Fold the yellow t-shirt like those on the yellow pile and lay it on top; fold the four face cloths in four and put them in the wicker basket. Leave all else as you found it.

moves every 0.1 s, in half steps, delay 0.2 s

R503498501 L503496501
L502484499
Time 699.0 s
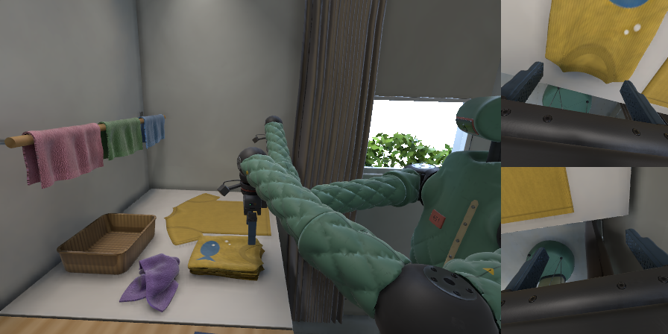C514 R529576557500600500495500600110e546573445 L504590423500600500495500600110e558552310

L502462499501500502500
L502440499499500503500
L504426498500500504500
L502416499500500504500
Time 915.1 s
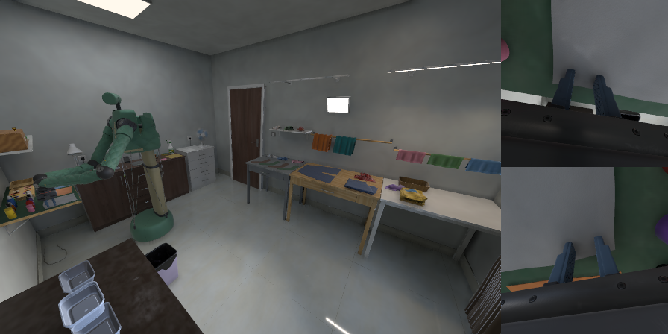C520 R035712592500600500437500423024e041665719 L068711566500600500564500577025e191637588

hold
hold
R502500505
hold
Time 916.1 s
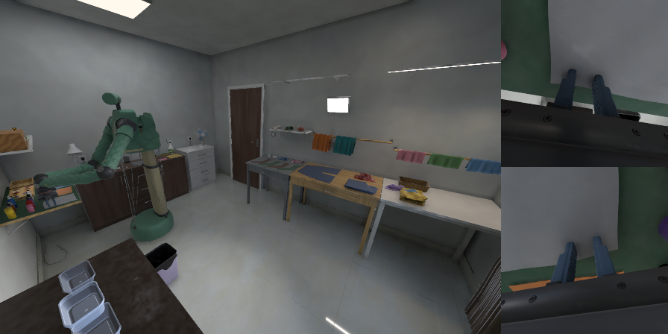C520 R036712592500600500437500423025e041665719 L068711567499600500564500577025e192637588

R496498498
R496498498 L496500498
R496498498 L495500496
R496498498 L494500495
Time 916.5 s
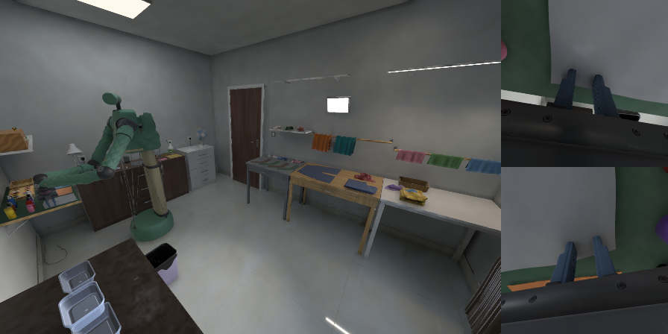C520 R035711592500600500437500423024e041665719 L068711567500600500564500577024e191637588

R496498498
hold
L498500499
hold
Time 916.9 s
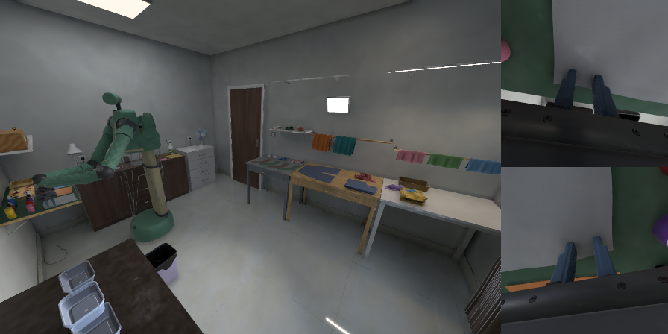C520 R034712591500600500437500423024e041664718 L067711566500600500564500577024e190637588

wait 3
R499498502
hold
hold
R499492502501500498504 L498494499501500498504
R499486502502500496507 L498490499502500496507
R497484501504500497500 L496486500504500497500
R497486501504500497503 L497484501504500497503
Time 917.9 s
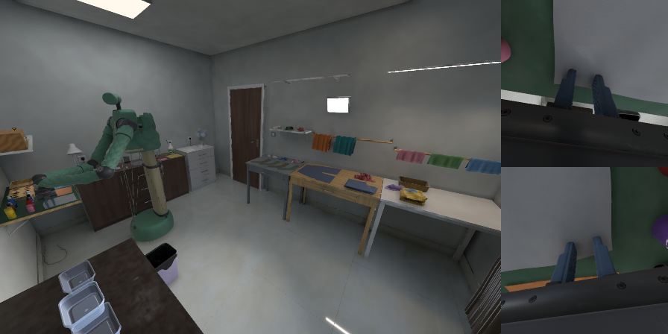C520 R034711591500600500437501423024e041664717 L067711566500600501564499577028e190637588

R492488494 L495484493
R487490489 L491488487
R483494485 L486492482
R484498488 L486496482
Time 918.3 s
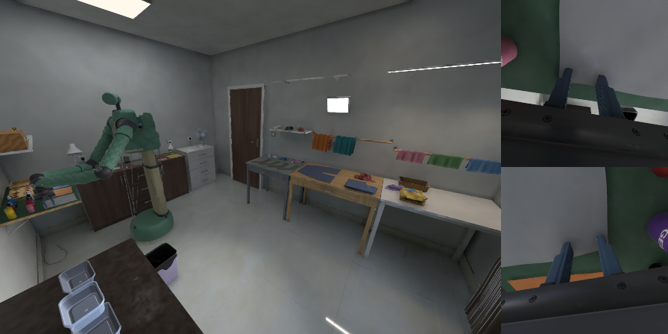C520 R033709590502600503437503423034e040662715 L066709564502600503563496577034e188635587

R488500492 L493500488e475494497
R494504499 L498504499500500500503
R499508502 L501506503
R501510503 L500508504
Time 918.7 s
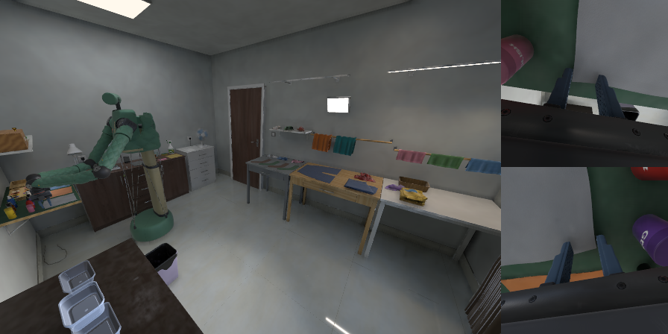C520 R030709587503600503437504423034e039661712 L064709560502600503564496577034e185634586

R501508503 L501508503
R500506504 L499508502
L499504502
R498504504
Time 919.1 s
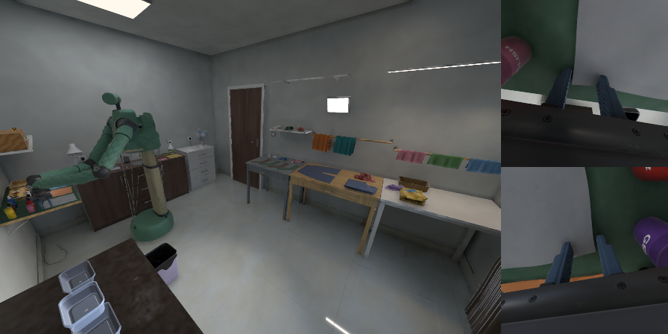C520 R030711587502600503437503423034e040661712 L064711561502600503564496577037e185635587

hold
hold
R500504504500502500497 L500502504500500500496
R502504505500502500495 L502502505500500500492
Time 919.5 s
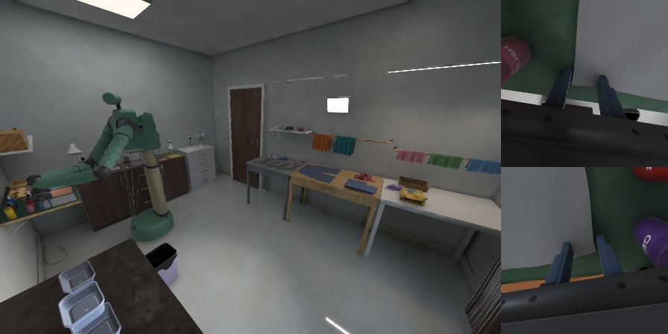C520 R030711587502600502437503423034e040661712 L064711561502600503563496577037e185635587

R503504508
R505502509501500498496 L505502509501500498496
R504502511
R506502512503500499495 L506502510500500500496
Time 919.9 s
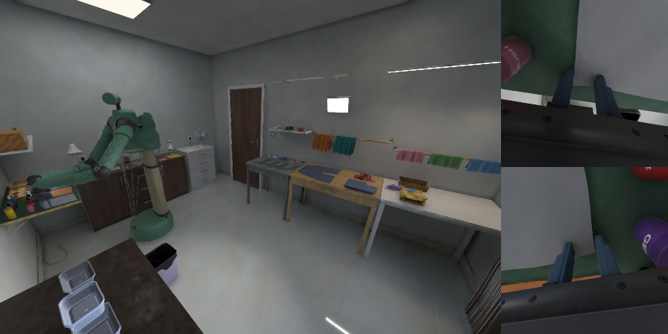C520 R030711587501600501436502423027e040661713 L064711561502600502563497577026e185635587

R506502512 L507502512
R506502510
hold
hold
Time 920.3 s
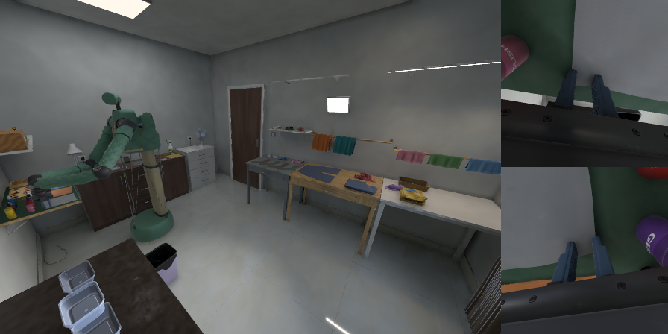C520 R031711588501600502436502423022e040662714 L065711562501600501563498577023e187635587

hold
R502496505500500500504 L502498505501500498503
R502488505497500501510 L502492505500500500506
R502484505 L502488505
R503482504497500501507 L501484503499500502507
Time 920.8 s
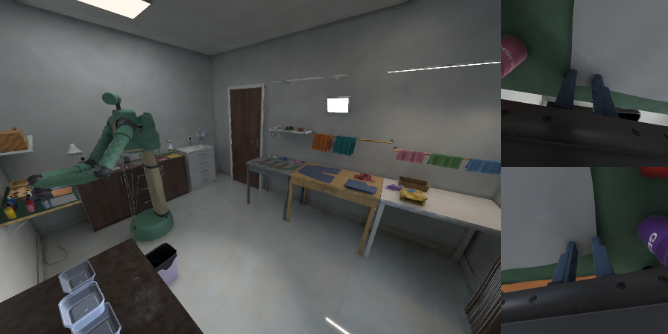C520 R031711588501600502436502423026e040662714 L065711562501600502563498577022e186635587

R508486502 L502484501496500503500
R512490503499500502507 L503486499497500501508
R521494503 L505488498
R522494504500500500504 L508490497500500500506
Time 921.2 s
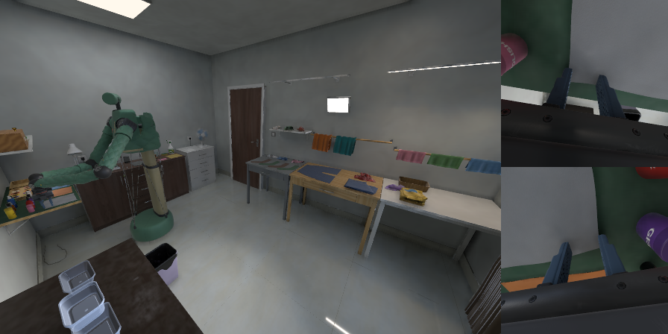C520 R032709588500600500436500423046e040663715 L065709562500600500563500577044e188635586

R525494503 L511494496
R521496503 L511496496
R514498502
R505502503 L502500501
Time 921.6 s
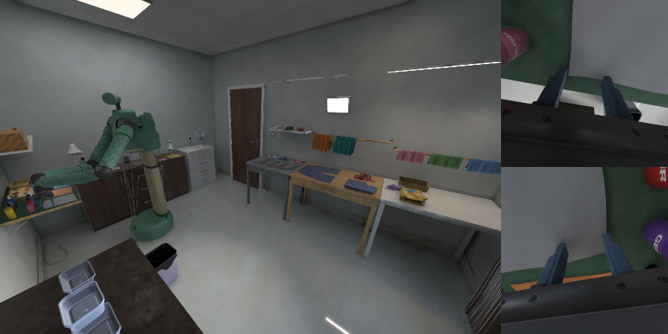C520 R036708589500600500436500423050e041664715 L067708561500600500563500577050e190634586

R501504503 L499502502
R498504504 L499504502
R498504504 L501504503
R501504503 L500506504
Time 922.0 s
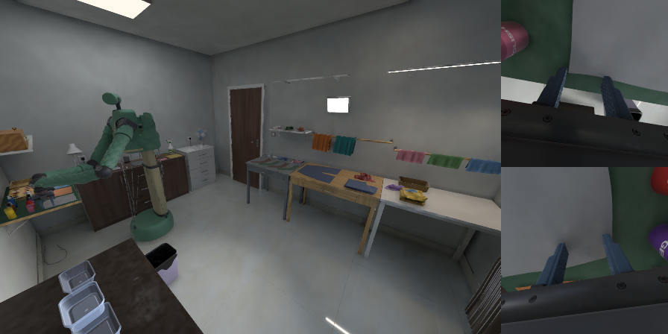C520 R038709588500600500436500423050e042664715 L067709560500600500563500577050e190634586

R501504503 L501506503
R501504503 L501504503
R498504504 L501502503
L498502504
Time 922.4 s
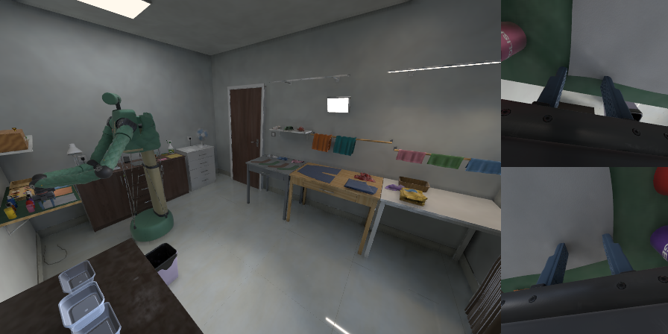C520 R038710588500600500436500423050e043664715 L067710560500600500563500577050e190635586

hold
R501498503
hold
hold
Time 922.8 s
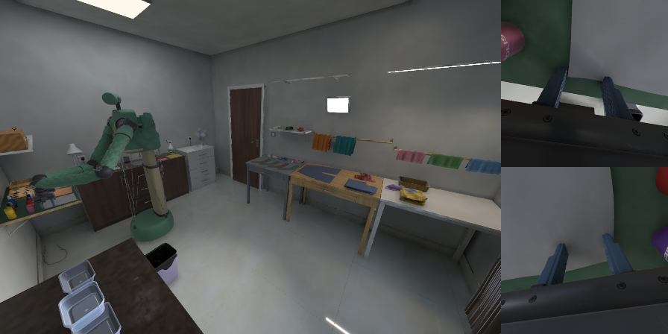C520 R038711589500600500436500423050e043664716 L067711560500600500563500577050e190635587

R499498502500500500497 L501496503500500500497
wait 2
R500496504 L500496504500500500496
R500496504500500500497
L502496505
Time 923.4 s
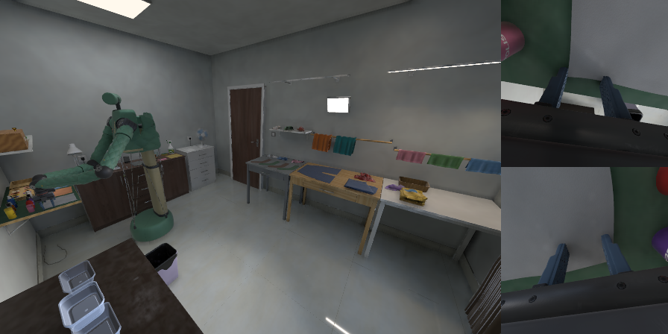C520 R038711588500600500436500423047e043664715 L067711560500600500563500577043e190635587

R501496503498500499496 L503498504500500500497
hold
L501496503
R499498502 L500496504
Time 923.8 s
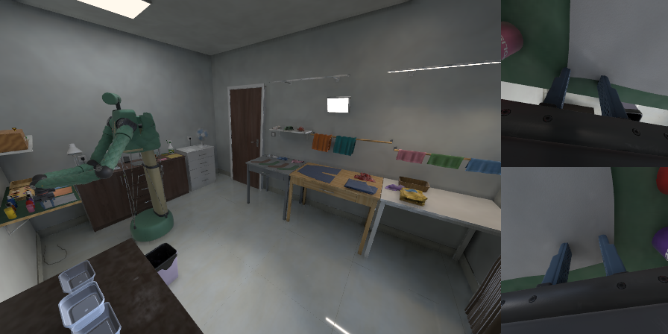C520 R038711589500600500436500423040e043664716 L068711561500600501563499577040e190635587

R499498502500500500497 L500496504498500499497
hold
hold
hold
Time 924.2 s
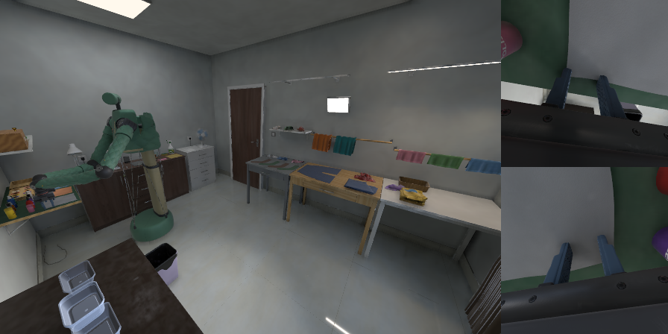C520 R038711589500600500436500423037e043664716 L068711561500600500563500577037e190635587

R501496503500500500497 L501496503499500502497
L503496504
R501496503500500500497 L503498504500500500497
L502498505
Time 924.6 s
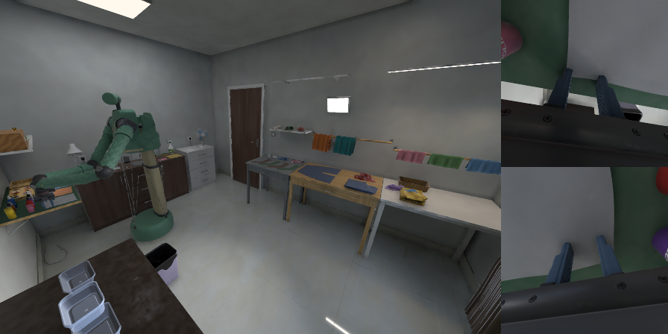C520 R038711589500600500436500423034e043664716 L068711561500600500563500577034e191635587

hold
R498498504499500502497 L500496504500500500496
hold
L501496503
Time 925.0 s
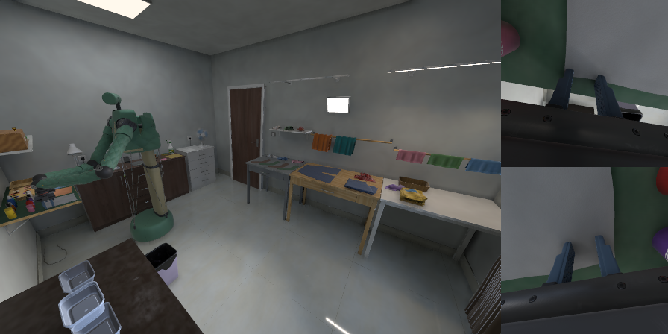C520 R038711589500600500436500423028e043664716 L068711561500600500564500577027e191635587

hold
R501496503500500500496 L501496503500500500497
hold
R499496502500500500497 L502498505500500500497
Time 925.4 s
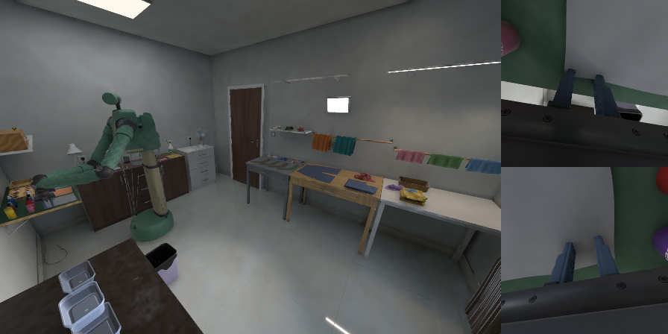C520 R038711589500600500436499423028e043664716 L068711561500600500564500577027e191635587

hold
hold
hold
R502478505500500500512 L501478503500500500510
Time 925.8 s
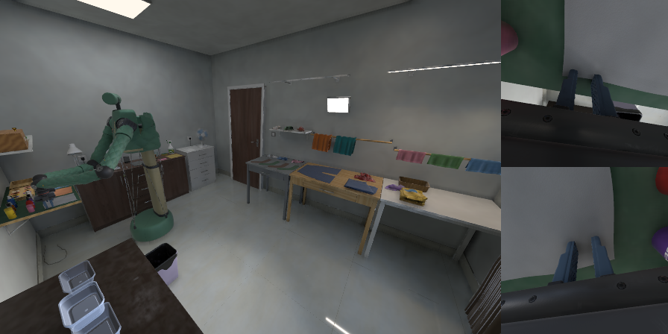C520 R038711589500600500436500423021e043664716 L069711562500600500564500577021e191635587

R502458510500500500523 L501462503500500500522
R501446516497500501500 L503450504497500501500
R501450525496500503526 L505452509496500503511
R503452539494500504500 L511452514496500505500
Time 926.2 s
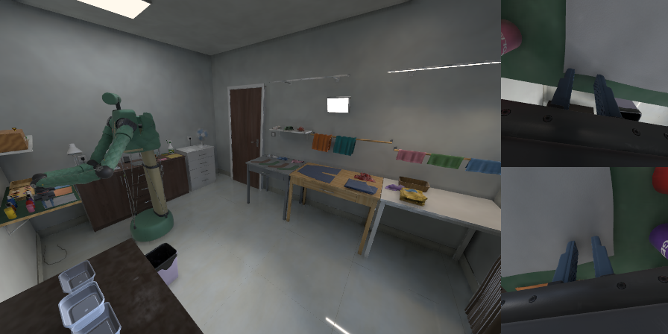C520 R038707589499600500436500423027e042664716 L069708562500600500563500577040e192634586

R502452552493500505510e492514539 L520454523493500505510
R499454571492500507500 L534454534493500505500
R499456580492500507510 L543456545493500505509
R498460592492500507500 L553458552490500506500
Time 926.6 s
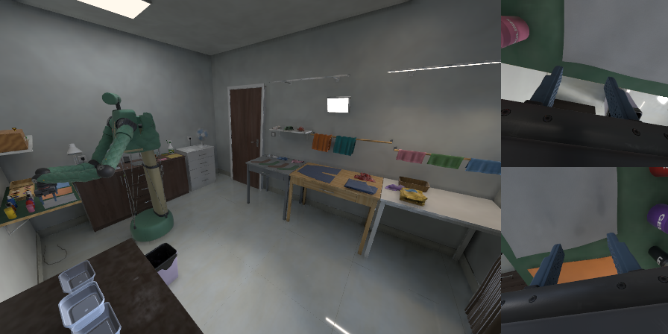C520 R038698596497600496436495423063e040666724 L071699564497600497563504577061e198632585

R496462596490500506510 L554460559490500506509
R497466594490500506500 L554464559492500507500
R495472589492500507511 L550468557492500507513
R496476582495500506500 L548472552492500507500
